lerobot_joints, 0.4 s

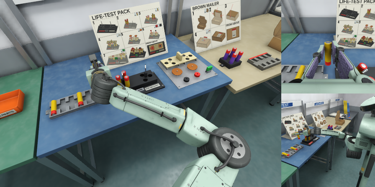R joints 76 85 -78 122 35 -55 -120, 852 -114 142, 95 0 -31, -1 -100 -1, 21. Torso joints 601. Base. Camera 302 -112 517, 63 -23 -74, -40 -92 -5
{"j1.pos": 75.6, "j2.pos": 84.7, "j3.pos": -78.4, "j4.pos": 121.7, "j5.pos": 34.6, "j6.pos": -54.7, "j7.pos": -120.4, "grip.pos": 18, "t1.pos": 600.6, "forward.pos": 0.0, "left.pos": 0.0, "turn_left.pos": 0.0}

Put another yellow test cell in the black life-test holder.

{"j1.pos": 80.4, "j2.pos": 74.4, "j3.pos": -79.4, "j4.pos": 123.3, "j5.pos": 15.9, "j6.pos": -43.9, "j7.pos": -118.3, "grip.pos": 15, "t1.pos": 600.7, "forward.pos": 0.0, "left.pos": -0.2, "turn_left.pos": 0.0}
